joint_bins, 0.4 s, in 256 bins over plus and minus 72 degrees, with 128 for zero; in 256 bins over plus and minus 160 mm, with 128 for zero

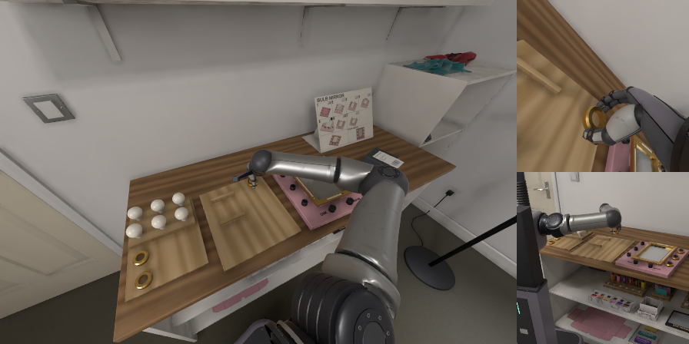R joints 125 80 49 112 -121 -63 65, 496 -345 105, 0 0 -100, 90 -43 0, 42, tips 13 11 105, 20 64 106, 5 65 106, -8 33 54. Torso joints 702. Base. Head -40 43. Camera 114 -56 600, 56 -47 -68, -64 -76 0

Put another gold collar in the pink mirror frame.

131 138 128 101 147 142 81 120 128 128 128 128 128 128 128 128 128 128 128 128 128 128 128 128 128 128
